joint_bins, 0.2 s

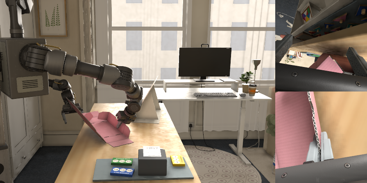R joints 75 24 -110 66 -39 31 -124, 569 -112 40, -14 62 -77, 98 -4 -21, 3. L joints 39 47 -63 98 -56 11 26, 407 166 35, -12 -76 -64, 99 -15 0, 110. Torso joints 841. Base. Camera -328 -1518 603, 58 79 -20, 80 -59 0

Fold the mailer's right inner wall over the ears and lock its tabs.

130 123 124 129 124 117 131 3 132 129 132 142 125 123 142 255 128 128 128 128
